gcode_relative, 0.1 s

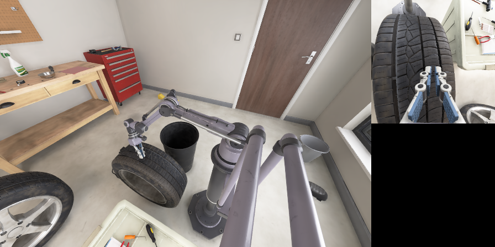R 524 76 687, -38 24 -89, 6 97 24, 7. Camera 36 403 1396, 33 -69 -64, -90 -43 0

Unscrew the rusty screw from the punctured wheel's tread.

G91 G1 X-0.4 Y0.8 Z0.0 A0.0 B0.0 C0.0 S17.1
